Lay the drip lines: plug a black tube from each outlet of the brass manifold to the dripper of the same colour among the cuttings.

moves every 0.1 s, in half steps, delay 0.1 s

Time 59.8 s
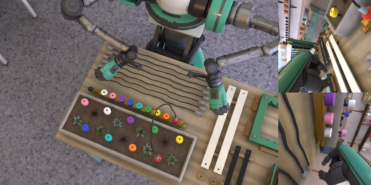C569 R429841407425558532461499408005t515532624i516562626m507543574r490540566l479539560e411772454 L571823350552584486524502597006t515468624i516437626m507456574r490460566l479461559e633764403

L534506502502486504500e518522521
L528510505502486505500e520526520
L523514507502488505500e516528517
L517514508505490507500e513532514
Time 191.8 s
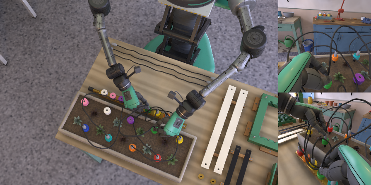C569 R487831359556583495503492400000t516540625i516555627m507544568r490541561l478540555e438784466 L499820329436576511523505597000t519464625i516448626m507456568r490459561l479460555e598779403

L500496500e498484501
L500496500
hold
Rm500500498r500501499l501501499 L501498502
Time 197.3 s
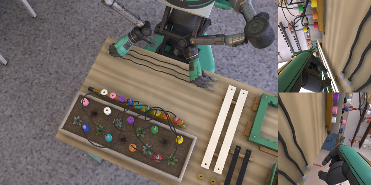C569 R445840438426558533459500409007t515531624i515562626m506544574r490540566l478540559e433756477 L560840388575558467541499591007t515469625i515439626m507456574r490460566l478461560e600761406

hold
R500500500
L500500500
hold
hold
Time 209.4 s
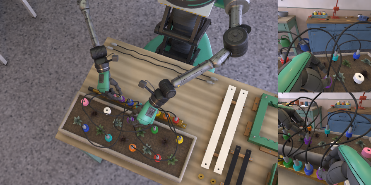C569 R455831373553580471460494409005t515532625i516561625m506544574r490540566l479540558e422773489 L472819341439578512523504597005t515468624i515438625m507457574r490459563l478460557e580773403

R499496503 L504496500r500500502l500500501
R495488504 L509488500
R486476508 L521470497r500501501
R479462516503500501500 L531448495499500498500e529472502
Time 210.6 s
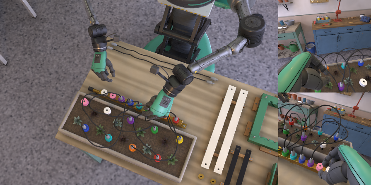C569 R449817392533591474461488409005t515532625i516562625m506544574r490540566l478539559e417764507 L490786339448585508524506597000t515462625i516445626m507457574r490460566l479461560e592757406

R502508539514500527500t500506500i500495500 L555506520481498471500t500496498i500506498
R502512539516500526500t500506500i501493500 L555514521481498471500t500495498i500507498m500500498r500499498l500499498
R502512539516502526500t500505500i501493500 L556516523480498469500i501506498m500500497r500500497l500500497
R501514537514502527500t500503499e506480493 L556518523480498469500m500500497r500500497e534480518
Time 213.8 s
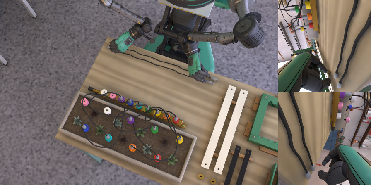C569 R445845446425557533460501408006t515532624i516562625m506544574r490540566l479539560e429765479 L560845397576557467540500592006t515468624i516437626m507457575r490460566l479461559e589761405

R503528501 L500528500501498502500
R501522502t500501500i500499500 L503524501t500499501i500504500
R501510502t500503500i500496500 Lt500496501i500506500
R502504504 Lt500496500i500506500
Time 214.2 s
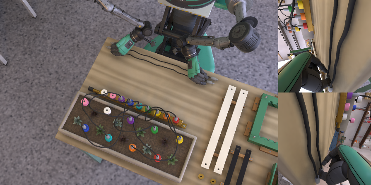C569 R445851446425557533460501408005t515533624i516562625m506544574r490540566l479539560e430769476 L560852397576557469539500592006t515468624i516438626m507457575r490460566l479461559e587765404

Rt500503500i501496500 L501502502t500494499i501508499
Rt500503501i501495500 Lt500494500i501509499
Ri501494500 Li501510498
Rt500504500i501493499 Lt500496500i501510498
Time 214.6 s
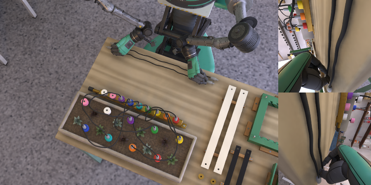C569 R445852446425557533460500408001t515536624i516560626m506544574r490540566l479539560e430769475 L560852397576557468539500592000t515462624i516442627m507457575r490460566l479461559e586766404

Rt500506500i501492499 Li501508498
Rt500503499i501494498 Lt501491497i502513496m500500498r500500499l500500499
Rt500508497i502488496m500500499r500500499l500500499 Lt501490497m500500497r500500497l500500498
Rt500511497i502486496m500500497r500500497l500500498 Lm500500497l500500497
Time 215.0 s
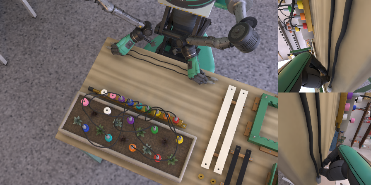C569 R446852446425557533460500408000t515539625i516557627m506544574r490540566l479539560e430769475 L560852397576557468539500592000t515461625i516444627m507457574r490460566l479461559e586766404

Rt501512497l500500497 Lm500500497r500500497
R499500503m500500497r500500497 Lm500500497r500499498l500499498
Rm500500497r500500497l501501498 Lm500500497r500499498
Rr500501498
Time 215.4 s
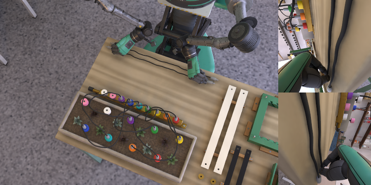C569 R446852446425557533460501408000t515539625i516554626m506544571r490540563l479539557e430769475 L560852397576557468539500592000t515460625i516444627m507456570r490460562l478461556e586766404

R500500500m500500498r500501498l500501498 Ll501500499
hold
Rr500501499
Rm500500499r500501499
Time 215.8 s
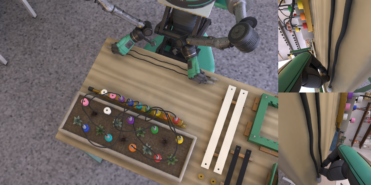C569 R446852446425557533460501408000t515539625i516554626m507544568r490541560l478540554e430769475 L560852397576557468539500592000t515460625i516444627m507456568r490459561l479460555e586766404

Rt501509497i502490497r500501499l500500499
Rm500500499
Rr500500499
Rt500510497i501489497m500500499
Rr500500499
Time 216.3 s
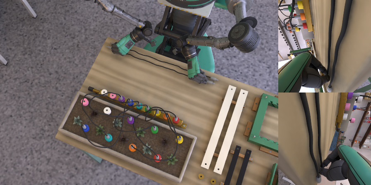C569 R446852446425557533460501408000t515539625i517554626m507544567r490542559l478540554e430769476 L560852397576557468539500592000t515460625i516444627m507456568r490459561l479460555e586766404

hold
hold
Rm500500499l501501499
hold
hold
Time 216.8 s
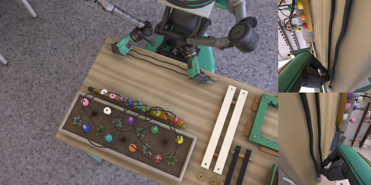C569 R446852446425557533460501408000t515540625i516555626m507544566r490542559l479541553e430769475 L560852397576557468539500592000t515460625i516444627m507456568r490459561l479460555e586766404

Rt501508498i502490497
hold
Rt501509497i502489496
Rt501510497i502488496
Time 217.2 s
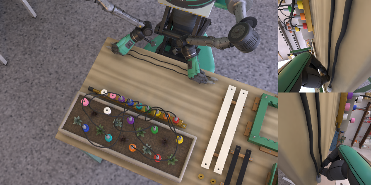C569 R446852446425557533460501408000t515540625i516555626m507544565r490542558l479541553e430769476 L560852397576557468539500592000t515460625i516444627m507456568r490459561l479460555e586766404

R500496500499500498500l500500501 L500498500
R502490499498500495500m500500501r500500501 L498490501502500504500
R504476498496500491500l500499501 L495476502502498510500
R507458497493500484500 L490458502504496520500e537464510
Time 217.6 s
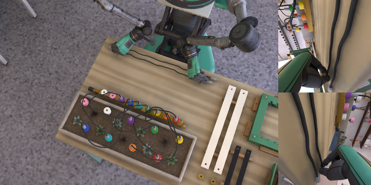C569 R446850446426560532460501408000t515540625i517555627m507544566r490542559l479541553e429768477 L560851397575559469538500592000t515460625i516444627m507456568r490459561l479460555e587765404

R508444492490500476500r500500499e486478528 L485440500507494525500m500499498r500499499l500500499e555458515
R503440488486500469500m500501499l500501499e464464582 L479428496509492531500r500499498e572460521
R493440484488500464500 L474426490510490533500m500500498r500499498l500499498e575466522
R484444479490502463500 L468428481510490533500e569476522
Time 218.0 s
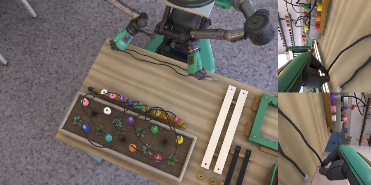C569 R447839444440575527460501408000t515540625i517555627m507544566r490542559l478541553e424761489 L555838397562575476533502594000t515460625i516444627m507456567r490458559l478460554e599757407

R478448475493502464500t500509497e467518600 L465428476513490534500m500500499r500500499e561484524
R476452476493502464500e472530591 L466430473515490533500e554490522
R474454476493504464500 L466430473514490531500e546490519
R474454476491504465500 L467432475512490532500e536492517
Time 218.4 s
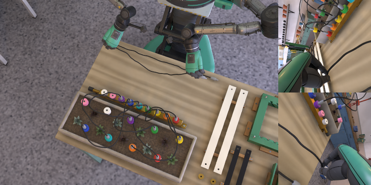C569 R444829438463590523460507409000t515540625i517555627m507545565r490542558l478541553e417763511 L547824392543589488526500597000t515460625i516444627m507456565r490458558l478459553e612753412

R473454475491502465500 L466432473513490534500e526496515
R469454470493504464500 L459434468513488534500e515496509
R465456465493504464500 L453440462514488531500e498496501
R460460459493506464500 L444446457514488531500e485494496
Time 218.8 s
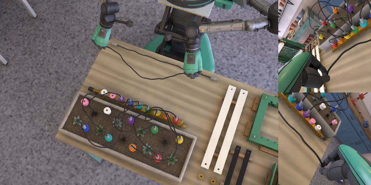C569 R439819432489598518460512409000t515540625i517555627m507545565r490542558l478541553e415766522 L538809386520598500518496598000t515460625i516444627m507456565r490458558l478459553e618752415

R454462455493508464500 L438448453514486531500
R451462454493506464500 L434450450514486531500
R451462454493506464500 L434450448514486531500m500500501l500500501
R451464454493508464500 L434452450514486531500r500500501
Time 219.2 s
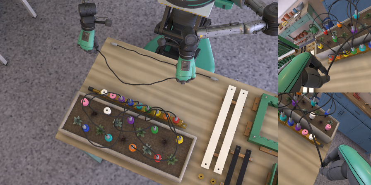C569 R430810422517598513460519410000t515540625i517555627m507545565r490542558l478541553e415766522 L524798376497599512509489599000t515460625i516444627m507456565r490458558l478459553e612751413

R455466452494508466500 L433454451511486530500m500500502l501501501e456496489
R460468450493506468500 L430462455510486528500r500500502l501501501e449496489
R470474448492506473500 L423470460508488527500l501501501e442500488
R483484446493506479500 L414486468503490523500m500500501l500500501e432502489
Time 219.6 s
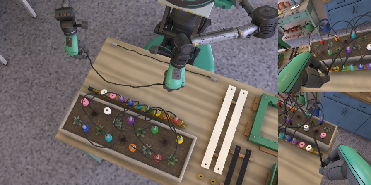C569 R421803411542591507462524411000t515540625i517555627m507545565r490542558l478541553e416765515 L507789366474595519502481598000t515460625i516444627m507456567r490458560l479460554e602750410

R497490444492504486500 L406498476501492517500
R507496442491502491500 L400508481499494513500r500501501
R511500441492502492500 L397512484497496512500
R513500440490504493500e513498455 L395516485495496513500
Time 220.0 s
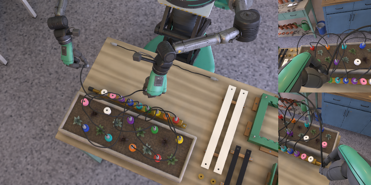C569 R421801398551586501462524410000t515540625i517555627m507545565r490542558l478541553e417765504 L486788360462591519500479598000t515460625i516444627m507456568r490459561l478460555e585752408

R513500440490504493500e516496456 L395516485495496513500
R514500442490504493500 L395516485496496511500
R514502443490502493500 L399518488496494511500
R512504447490502493500 L406524491494494511500
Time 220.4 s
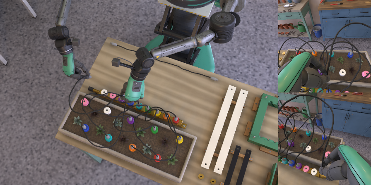C569 R424801385556583494461520410000t516540625i517555627m507545565r490542558l478541553e421764494 L463792357454587516499481598000t515460625i516444627m507456568r490459561l478460555e564757411

R509510452488502497500 L420534492490496513500
R509522466483502501500 L438552493486498513500e456552515
R509532481482502504500 L459566492481498511500e485554496
R504538494481500506500 L479570496481498511500e515548480
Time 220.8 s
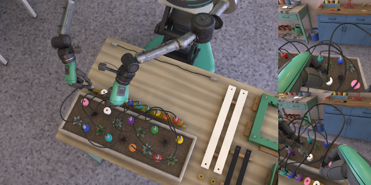C569 R426804375557581486461511409000t516540625i517555627m507545565r490542558l478541553e423768488 L447801354446584509498488599000t515460625i516444627m507456568r490459561l478460555e547766417

R502536499483500505500 L494560501484500509500
R502528504489500505500 L501542502489500505500r500499499
R502514504495500502500 L502522504493500503500m500500499r500499498l500500499
R501506502 Lm500500498
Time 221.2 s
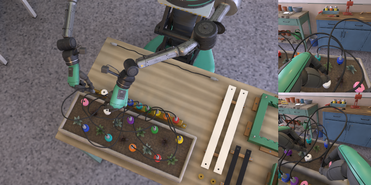C569 R427811375554581477461500408000t516540625i517555627m507545565r490542558l478541553e420772492 L445812354442582500498498600000t515460625i516444627m507456568r490459561l478460555e551773413

Lr500499498l500499498
L502500499m500500498
hold
hold
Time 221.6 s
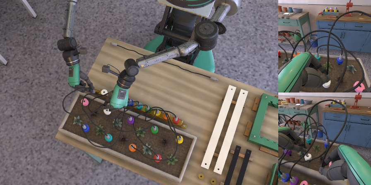C569 R427812375554581477461500408000t516540625i517555627m507545565r490542558l478541553e420773492 L445813354442581500498499600000t515460625i516444627m507456566r490458558l478459553e552774412

hold
hold
R517522514 L499502498498500505500
R534544527497500499500e488504532 L501508497497500512500
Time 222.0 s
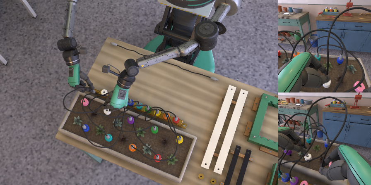C569 R427812375554581477461500408000t516540625i517555627m507545565r490542558l478541553e420773492 L445813354441581499498499600000t515460625i516444627m507456565r490458558l478459553e552774412

R535550530 L502510499r499500499
R530542524497500499500 L501506497
R521540519 L502506495
R514532511498502496500 L503508492
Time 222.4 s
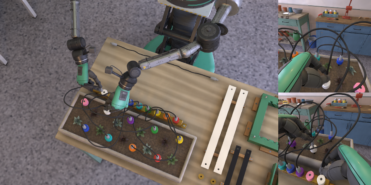C569 R434823380554580476461499408000t516540625i517555627m507545565r490542558l478541553e418774498 L445815353437578498498500600000t515460625i516444627m507456565r490458558l478459553e554775411

R506522504 L503512497
R499516503500500500500 L502516505498500501500
R498510501 L502528510494500501500
R497510499 L500538509491500500500
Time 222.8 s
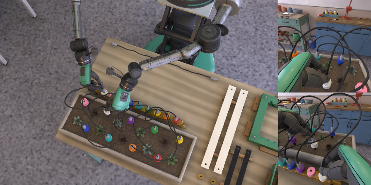C569 R435827381555580475460499408000t516540625i517555627m507545565r490542558l478541553e417776499 L446816353437577497498502600000t515460625i516444627m507456565r490458558l478459553e555776411

R498514501 L498536505493500499500m500500501r500500501l501501501
R498518501 Lr500501502
R498530501496500502500 Lm500500502l501501502
R499540503495500502500
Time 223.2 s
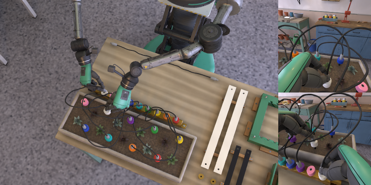C569 R435828382555579473460497409000t516540625i517555627m507545565r490542558l478541553e417777499 L446818354436576493498507600000t516460625i516444627m507456566r490458559l478460554e556777410

R500540504m500499501l500499501 L497530499m500500502r500500501
Rr500500501
Rm500499502
Rm500500502r500500502l501500501
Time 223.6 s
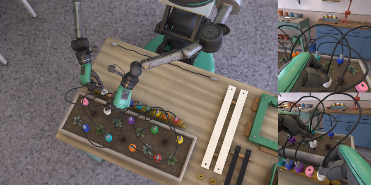C569 R434829382554578469459493409000t516540625i517555627m507544566r490542559l478540554e417778501 L446818354436576493498507600000t516460625i516444627m507456568r490459560l479460555e556777410

R504534500l501500501 L497530497
R504510500m500500501e501486497 L496538495
R504484498l500500501 L496546495
R502476495 L496552495504498494500
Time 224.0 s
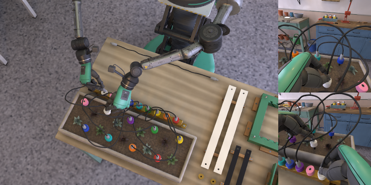C569 R435828383554579471460495409000t516540625i517555627m507544568r490542560l479540555e417777501 L446819354436576493498507600000t517460625i516444627m507456568r490459560l479460555e556778410

R499474494 L497548499
L496550500
Rm500500499r499500499l500500499 L496544500
R495504493m500501498r499500498l500500498 L496520500
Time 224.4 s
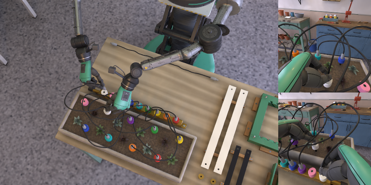C569 R436824383554579472460495409000t516540625i517555627m507544568r490542561l478540555e417775501 L446820353435576492497508600000t521460625i516444627m507456568r490459560l479460555e556779410

L494496501e495486502
Rm500500498r500501498 L494492501e495486504
hold
hold
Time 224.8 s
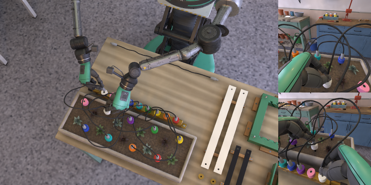C569 R435824382554579472460495409000t516540625i517555627m507544566r490542558l478540553e417775502 L446819353437578494497506600000t518461625i516445626m507456568r490459560l479460555e555777410

hold
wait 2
R500502500
hold
R501502502
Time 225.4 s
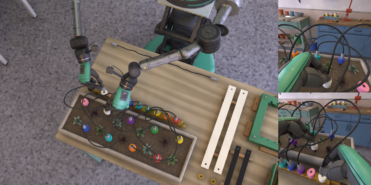C569 R435824382554579472460495409000t516540625i517555627m507544565r490542558l478540553e417775502 L446819353438578494497506600000t518461625i516445627m507456568r490459560l479460555e555776411

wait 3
Lt498492497i502510497m500501501r500500501l500500501
Lt498498498i501504498m500501503r500500502l500500502
Lt498504499i500496499m499500505r500500503
Lt498506499i499494499m499500505l500500502
Lt498506500i499494499m500500503r500500502l500500502
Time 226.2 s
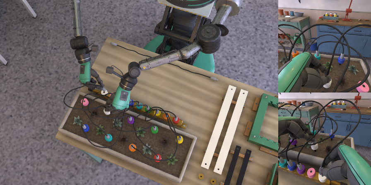C569 R435825382554579472460495409000t516540625i517555627m507544565r490542558l478540553e417775502 L446819353438578494497506600000t516462625i516444626m506457571r490459562l478460556e555776411

Lt499504500r500500502
R500500500 Li500498500l501500501
Lr500501501l501500501
L504494500r500501501
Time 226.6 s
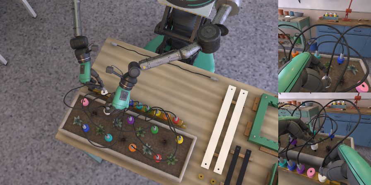C569 R435825382554579472460495409000t516540625i517555627m507544565r490542558l478540553e417775502 L445818353437578494497506600006t515468624i515439625m506457575r490459565l478460558e555776411

L512484501l500501501
L525466502500502500500
L539446505500506500500
L547434512501512497500e562458481
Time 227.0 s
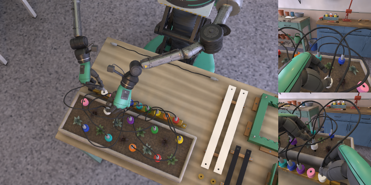C569 R435825382554579472460495409000t516540625i517555627m507544565r490542558l478540553e417775502 L448815354438578494497506600006t515468624i516438625m506457575r490460566l478461560e558774409

L550432519503518497500
L542448530502524495500
L530480537502526495500
L518518545502526495500
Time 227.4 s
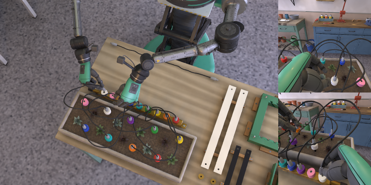C569 R435825382554579472460495409000t516540625i517555627m507544565r490542558l478540553e417775502 L458802358439579502510505599006t515468624i516438625m506457575r490460566l478461560e572767405

L507550550502528495500
L501568552504526494500e515526494
L499570553505524496500e511524495
L500558544503520497500e507520497
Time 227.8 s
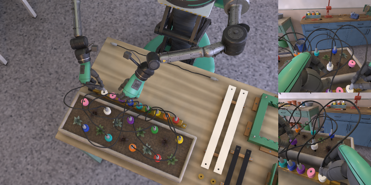C569 R435825382554579472460495409000t516540625i517555627m507544565r490542558l478540553e417775502 L460811369444582515529502596006t515468624i516438625m506457575r490460566l478461560e578771404

L500538530501516497500
L501520517
L501508506
hold
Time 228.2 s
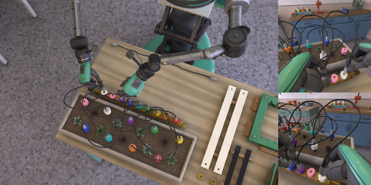C569 R435825382554579472460495409000t516540625i517555627m507544565r490542558l478540553e417775502 L460820376448582522540501592006t515468624i516438625m506457575r490460566l478461560e579774403

hold
hold
R503502497502500505500
R505504496507500510500
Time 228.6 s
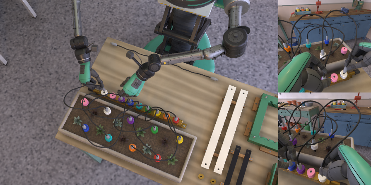C569 R435825382554580472460495409000t516540625i517555627m507544565r490542558l478540553e417775502 L460820376448582522540501592006t515468624i516438625m506457575r490460566l478461560e579774403

R505504496509500511500
R503504497509500509500
R498504496
R497510499502500504500
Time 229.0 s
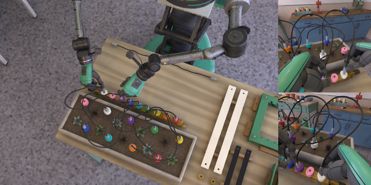C569 R435826381548585477460498408000t516540625i517555627m507544565r490542558l478540553e418772499 L460820376448582522540501592006t515468624i516438625m506457575r490460566l478461560e579774403

R496512500
R496510500
R498512501
R502514504
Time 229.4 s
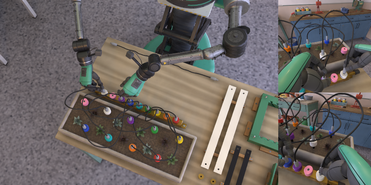C569 R434828381547585477460497408000t516540625i517555627m507544565r490542558l478540553e418773498 L460820376448582522540501592006t515468624i516438625m506457575r490460566l478461560e579774403

R503526507495500502500l501501499
R502536510491498504500l501501500
R503532507495498502500m500500501r500499501
Rl500499501
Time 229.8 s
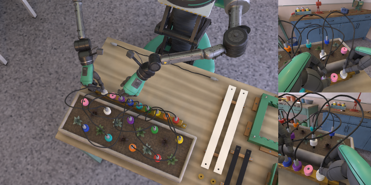C569 R435830382546584472461491409000t516540625i517555627m507544565r490542558l479541553e417774499 L461820377448582522540501592006t515468624i516438625m506457575r490460566l478461560e579774403

R501528502503500501500m500500502r500499502l500499501
Rm500500502l500499502
hold
R500528504m500500501r500500501
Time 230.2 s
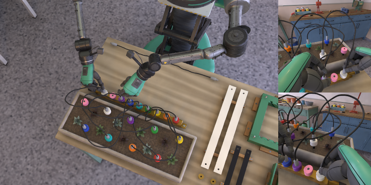C569 R435830382545584471460490409000t516540625i517555627m507544567r490541560l478540555e417775500 L461820377448582522540501592006t515468624i516438625m506457575r490460566l478461560e579774403

R501534506
R503542507e501500497
R502548505
R502548504
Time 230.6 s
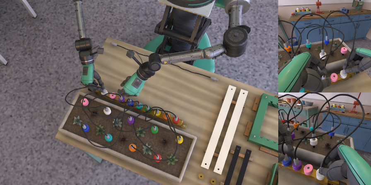C569 R435831382545584470460489409000t516540625i517555627m507544568r490541561l478540555e417774500 L461820377448582522540501592006t515468624i516438625m506457575r490460566l478461560e579774403

R500546504
R500542504
R500522504 L496504495
R500502504
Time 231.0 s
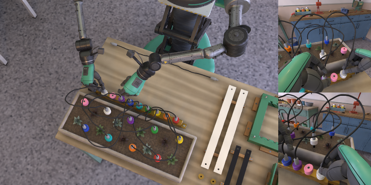C569 R435832382545584470460489409000t517540625i517556627m507544568r490541561l478540555e417775500 L461820377448582522540501592006t515468624i516438625m506457575r490460566l478461560e579774403

R500498504
Rm500500501
hold
hold
